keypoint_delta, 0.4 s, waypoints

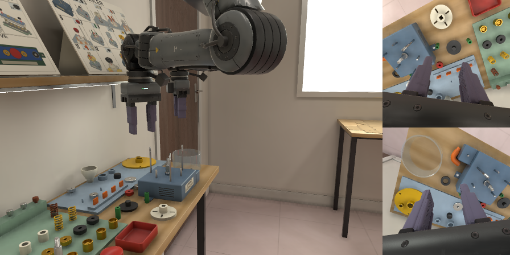R -43 145 1029, 0 100 0, 29 0 -96, 45. L -134 145 754, -1 100 0, -80 0 -60, 44. Base. Camera 383, 0 19 98, 100 1 0

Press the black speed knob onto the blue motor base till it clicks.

R500566500 L500566500
